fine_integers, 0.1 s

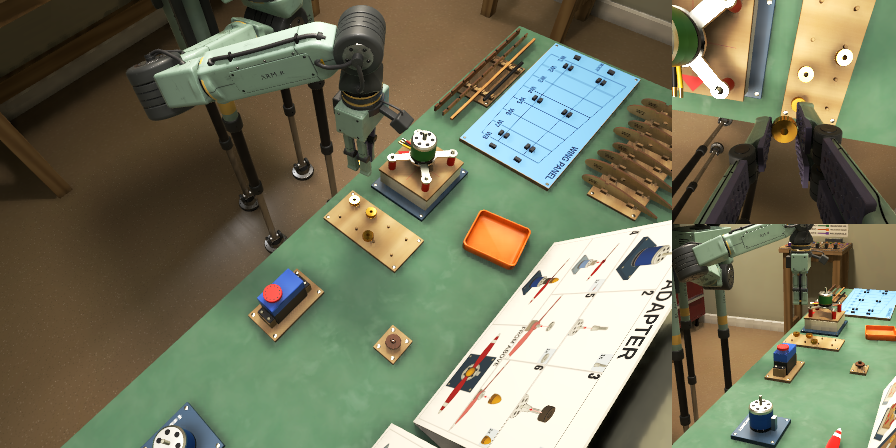R 644 -59 993, 1 -1 -100, 40 -92 1, 20. Camera 1095 -364 1648, -47 24 -85, 56 83 -8
64380,-5928,99322,30674,6349,72,2049

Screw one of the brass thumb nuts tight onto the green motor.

61939,-789,99151,30400,7904,-7,1533
